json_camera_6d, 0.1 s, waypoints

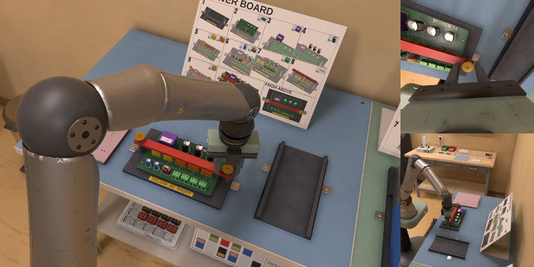R 65 85 855, -6 64 76, 100 3 5, 37. Base. Camera 760, 6 -65 -76
{"arm": {"position": [0.065, 0.085, 0.855], "rotation": [-0.006, -0.764, 0.645, 0.998, 0.032, 0.046], "gripper": 0.037}, "base": [0.000, 0.000, 0.000]}

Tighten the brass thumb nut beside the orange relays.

{"arm": {"position": [0.066, 0.080, 0.850], "rotation": [-0.008, -0.763, 0.646, 0.998, 0.030, 0.048], "gripper": 0.036}, "base": [0.000, 0.000, 0.000]}
